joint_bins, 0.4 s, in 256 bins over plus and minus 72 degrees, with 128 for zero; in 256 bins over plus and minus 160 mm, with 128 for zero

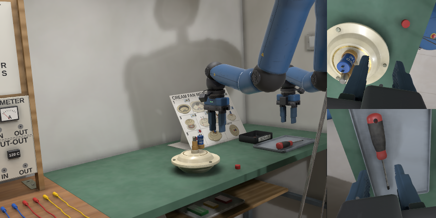R joints 53 -1 100 0 -99 -123, 290 -496 129, 0 -1 -100, 94 -35 0, 41. L joints -37 21 79 0 -99 -74, 466 -74 166, 1 0 -100, -94 35 -1, 40. Torso joints 838. Base. Camera -80 1169 438, 53 -84 -14, -85 -53 -6

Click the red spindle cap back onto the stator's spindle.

128 128 128 128 128 128 112 117 122 113 128 148 141 108 128 128 128 128
